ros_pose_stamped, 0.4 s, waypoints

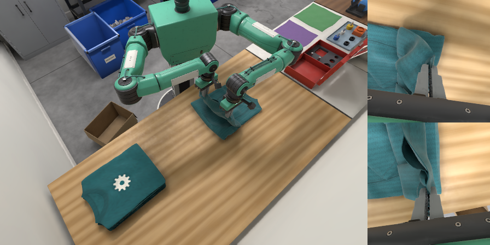R 425 -8 987, 3 -8 -100, 37 -92 8, 4. L 587 54 990, 3 -9 -100, 36 -93 9, 3. Base. Camera 1093 -271 1900, -51 10 -86, 30 95 -7
right_pose: {position: {x: 0.4250, y: -0.0080, z: 0.9870}, orientation: {x: 0.981, y: 0.191, z: 0.007, w: 0.042}}
right_gripper: {position: 0.0045}
left_pose: {position: {x: 0.5866, y: 0.0539, z: 0.9896}, orientation: {x: 0.981, y: 0.186, z: 0.009, w: 0.045}}
left_gripper: {position: 0.0032}
base: {forward: 0.0000, left: 0.0000, turn_left: 0.000}

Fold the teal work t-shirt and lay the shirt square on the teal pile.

right_pose: {position: {x: 0.4252, y: -0.0087, z: 0.9881}, orientation: {x: 0.981, y: 0.190, z: 0.009, w: 0.046}}
right_gripper: {position: 0.0038}
left_pose: {position: {x: 0.5854, y: 0.0537, z: 0.9907}, orientation: {x: 0.981, y: 0.186, z: 0.007, w: 0.047}}
left_gripper: {position: 0.0000}
base: {forward: 0.0422, left: -0.1053, turn_left: -0.006}
